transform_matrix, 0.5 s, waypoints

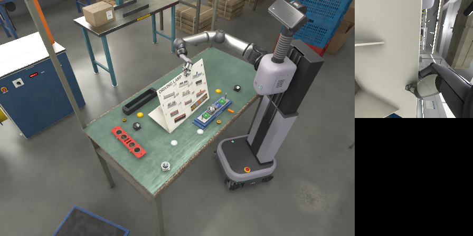R 543 -144 1073, 39 59 -71, -57 76 31, 0, tips 12 32 104, 21 41 105, 5 41 105, -8 36 46. Base. Camera 877 944 1915, -17 -66 -74, -97 24 1
matrix: -0.719 -0.575 0.390 0.543 -0.283 0.755 0.591 -0.144 -0.634 0.315 -0.706 1.073; gripper: 0.000; thumb: 0.012 0.032 0.104; index: 0.021 0.041 0.105; middle: 0.005 0.041 0.105; ring: -0.008 0.036 0.046
base: 0.000 0.000 0.000

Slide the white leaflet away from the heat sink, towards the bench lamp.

matrix: -0.775 -0.542 0.326 0.564 -0.208 0.704 0.679 -0.177 -0.597 0.458 -0.658 1.051; thumb: 0.019 0.066 0.083; index: 0.011 0.020 0.093; middle: 0.003 0.028 0.096
base: 0.000 0.000 0.001
